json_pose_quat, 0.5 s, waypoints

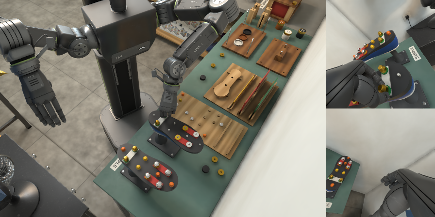R 434 -369 476, 0 0 -100, 100 0 0, 81, tips 13 -10 103, 18 89 104, 3 90 105, -11 90 102, -24 88 86. L 459 -27 199, -1 2 -100, -71 71 2, 5, tips 13 -27 104, 14 -52 105, 5 -38 53, -8 -35 48, -18 -34 43. Base. Camera 891 -315 1015, -47 30 -83, 52 85 2
{"right": {"position": [0.434, -0.369, 0.476], "rotation": [0.002, -0.707, -0.707, 0.000], "gripper": 0.081, "thumb": [0.013, -0.010, 0.103], "index": [0.018, 0.089, 0.104], "middle": [0.003, 0.090, 0.105], "ring": [-0.011, 0.090, 0.102], "little": [-0.024, 0.088, 0.086]}, "left": {"position": [0.459, -0.027, 0.199], "rotation": [0.000, 0.382, -0.924, -0.013], "gripper": 0.005, "thumb": [0.013, -0.027, 0.104], "index": [0.014, -0.052, 0.105], "middle": [0.005, -0.038, 0.053], "ring": [-0.008, -0.035, 0.048], "little": [-0.018, -0.034, 0.043]}, "base": [0.000, 0.000, 0.000]}

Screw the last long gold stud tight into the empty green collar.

{"right": {"position": [0.434, -0.368, 0.476]}, "left": {"position": [0.460, -0.027, 0.200], "rotation": [0.001, 0.041, -0.999, 0.001], "gripper": 0.000, "thumb": [0.014, -0.038, 0.101], "index": [0.015, -0.040, 0.101], "ring": [-0.008, -0.036, 0.047], "little": [-0.018, -0.035, 0.042]}}
